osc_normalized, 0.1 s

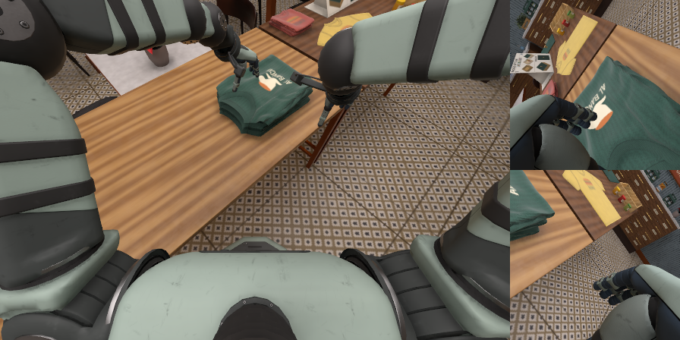R 476 -204 1030, 1 -1 -100, 75 -66 2, 81, tips 13 -7 104, 17 86 105, 3 86 105, -11 86 102. L 604 26 1031, 6 6 -100, -73 68 0, 80, tips 13 7 104, 17 -85 105, 3 -86 106, -11 -87 102. Base. Head 0 63. Camera 118 0 1399, 45 0 -89, 0 -100 0

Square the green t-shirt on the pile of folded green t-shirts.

done
